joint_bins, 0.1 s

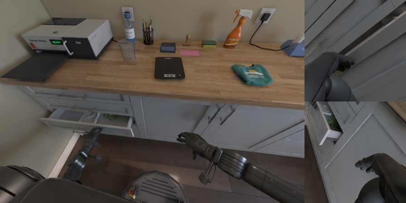R joints 30 56 -68 129 22 -41 29, 325 -94 722, 11 14 -98, 63 76 18, 96, tips 15 -12 123, 21 104 125, 4 106 125, -13 107 122, -28 104 103. L joints -17 14 26 72 132 -21 -116, 322 479 533, 49 10 -87, -85 -17 -50, 96, tips 15 13 123, 22 -107 124, 4 -107 126, -13 -107 122, -28 -104 102. Torso joints 241. Base. Head 14 46. Camera 110 20 1324, 61 17 -78, 24 -97 -2

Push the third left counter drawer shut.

128 128 128 128 128 128 128 255 128 128 128 128 128 128 128 128 128 128 128 128 128 128 128 132 130 126 125 126 130 130 255 128 128 128 128 128 128 128 128 128 128 128 128 128 128 128 128 128 128 128 128 128
